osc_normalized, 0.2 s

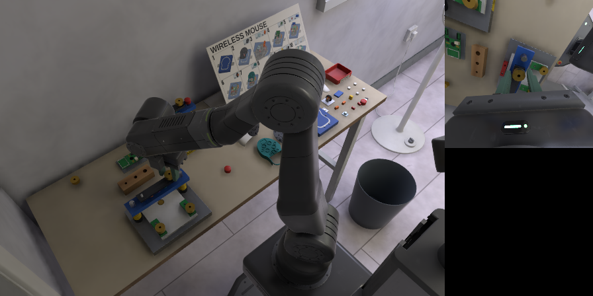R 430 174 133, 0 0 -100, -90 -44 0, 33. Base. Camera -125 396 945, 51 -38 -77, -62 -79 -2

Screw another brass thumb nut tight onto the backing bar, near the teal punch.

[0.001, -0.002, 0.006, 0.000, 0.000, 0.673, 0.40, 0.000, 0.000, 0.000]
